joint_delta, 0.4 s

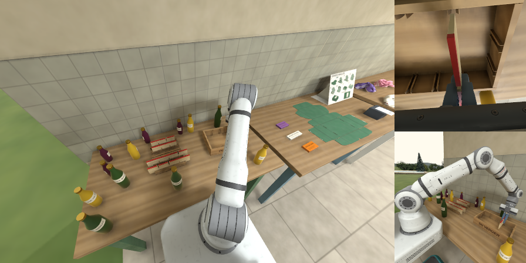R joints 36 54 73 -11 73 -24, 508 -380 106, -39 5 -92, -13 -99 0, 4. Torso joints 536. Base. Camera -1 119 769, 65 -27 -71, -39 -92 0

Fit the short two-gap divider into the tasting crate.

R500507502502493506496 B500500500
